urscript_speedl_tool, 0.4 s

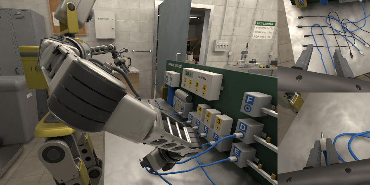R 30 384 417, -48 75 46, 69 0 72, 12. L -89 159 1107, 57 81 -13, -22 0 -98, 46. Base. Camera 445, 0 29 96, 100 -1 0

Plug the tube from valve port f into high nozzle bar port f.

speedl(in_tool([0.086, 0.031, -0.137, -0.66, -0.02, 0.73]), a=5) # right
rq_move(255) # right
speedl(in_tool([0.000, 0.000, 0.000, 0.00, 0.00, 0.00]), a=5) # left
rq_move(148) # left
set_base([0.000, 0.000, 0.000])
